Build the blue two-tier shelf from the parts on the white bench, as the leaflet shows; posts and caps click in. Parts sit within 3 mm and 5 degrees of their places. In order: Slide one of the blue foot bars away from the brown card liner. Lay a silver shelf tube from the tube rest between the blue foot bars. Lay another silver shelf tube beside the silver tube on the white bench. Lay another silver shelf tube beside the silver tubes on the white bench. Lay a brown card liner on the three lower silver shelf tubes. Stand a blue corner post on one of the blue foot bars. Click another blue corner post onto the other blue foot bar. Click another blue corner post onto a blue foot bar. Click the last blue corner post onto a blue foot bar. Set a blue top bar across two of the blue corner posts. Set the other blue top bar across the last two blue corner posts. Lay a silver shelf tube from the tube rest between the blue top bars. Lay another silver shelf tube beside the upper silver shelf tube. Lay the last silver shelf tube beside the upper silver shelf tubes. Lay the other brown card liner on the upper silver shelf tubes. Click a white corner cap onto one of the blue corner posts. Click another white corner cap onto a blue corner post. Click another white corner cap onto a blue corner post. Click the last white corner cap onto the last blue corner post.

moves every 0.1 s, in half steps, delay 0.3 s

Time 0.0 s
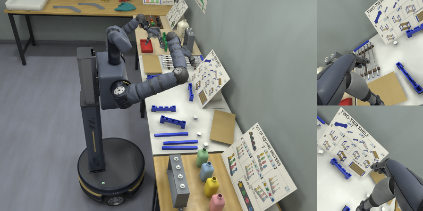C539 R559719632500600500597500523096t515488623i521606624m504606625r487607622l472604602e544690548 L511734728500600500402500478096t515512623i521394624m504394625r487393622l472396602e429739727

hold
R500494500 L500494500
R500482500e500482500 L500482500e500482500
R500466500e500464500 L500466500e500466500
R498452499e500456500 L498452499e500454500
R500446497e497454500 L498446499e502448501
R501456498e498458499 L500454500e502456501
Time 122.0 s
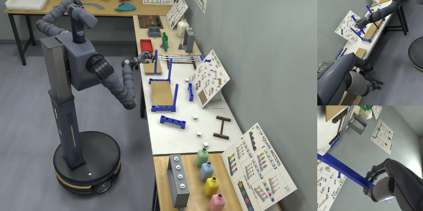C539 R513746685600497493506491599010t516533624i524558625m507558625r490543556l478542551e475776591 L380720750500600501410500544015t515468625i524438625m506438625r490460566l479460559e307708718

R497524503496494499500
hold
hold
R500498500500500503500
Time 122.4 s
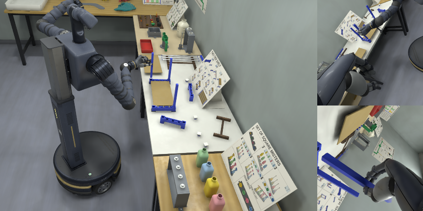C539 R508759693600498505495502600010t516533624i524558625m507558625r490543556l478542551e473777591 L380720750500600501410500544015t515468625i524438625m506438625r490460566l479460559e307708718

hold
R498498499500500500500
hold
R503502500500498500500
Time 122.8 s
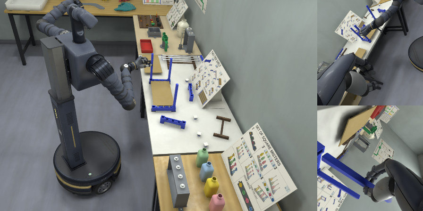C539 R508760693600499507493503600010t516533624i524558625m507558625r490543556l478542551e473777590 L380720750500600501410500544015t515468625i524438625m506438625r490460566l479460559e307708718

R504504501502498501500i498488496
R503508500
R500512500
R500516500
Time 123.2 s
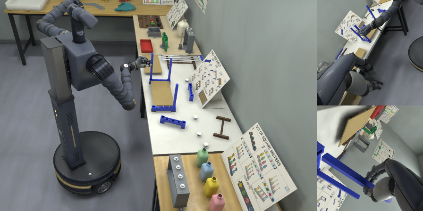C539 R508760693600499507493503600010t516533624i524558625m507558625r490543556l478542551e473777590 L380720750500600501410500544015t515468625i524438625m506438625r490460566l479460559e307708718

R500520500
R500522500e504500493
R500522500
R501512498
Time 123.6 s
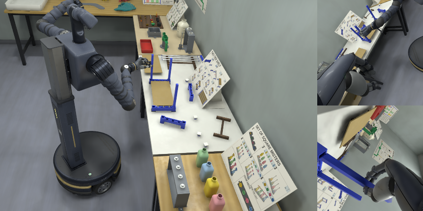C539 R508762694600500508492502600010t516533624i524559625m507558625r490543556l478542551e473777589 L380720750500600501410500544015t515468625i524438625m506438625r490460566l479460559e307708718

hold
hold
hold
R500510500t503530487i497486494m498485492
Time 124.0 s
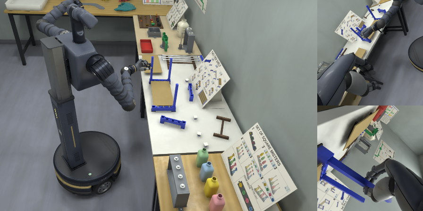C539 R508766694600500508492502600010t516533624i524559625m507558625r490543556l478542551e473777588 L380720750500600501410500544015t515468625i524438625m506438625r490460566l479460559e307708718

R500520500t503531486i497485494m498484492
R500520500
R500518500
R500524500
